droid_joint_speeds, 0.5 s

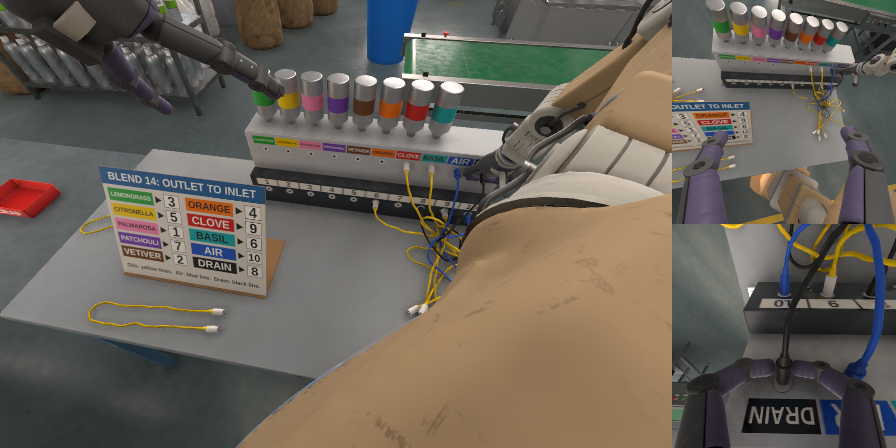R joints 1 108 -69 94 -8 -8 59, 182 -744 169, 24 -37 -90, 84 55 0, 15, tips 0 -17 128, 0 15 129. L joints 138 -10 -105 71 -35 42 -120, 365 -166 555, 11 -57 -82, -83 -51 25, 126, tips 0 75 146, 0 -74 147. Torso joints 662. Base. Head -45 52. Camera 67 -58 704, 43 -43 -79, -71 -71 0

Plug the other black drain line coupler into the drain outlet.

[0.01, 0.03, 0.01, 0.01, -0.02, 0.02, 0.01, 0.90, 0.000, 0.006, -0.001, 0.000, -0.008, -0.002, 0.00, 0.00, 0.00, 0.00, 0.00, 0.00, 0.00, 0.00, 0.000, 0.000, 0.000, 0.000, 0.000, 0.000, 0.000, 0.000, 0.000, 0.000, 0.00, 0.00]
